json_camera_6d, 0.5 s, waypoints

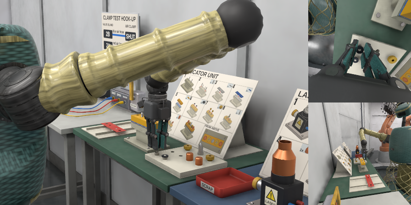R 10 137 1519, -1 98 21, 85 -10 52, 19. Camera 520, 0 -98 -21
{"arm": {"position": [0.010, 0.137, 1.519], "rotation": [-0.528, -0.184, 0.829, 0.849, -0.104, 0.517], "gripper": 0.019}}

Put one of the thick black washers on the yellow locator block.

{"arm": {"position": [0.001, 0.050, 1.561], "rotation": [-0.528, -0.182, 0.830, 0.849, -0.103, 0.517], "gripper": 0.011}}
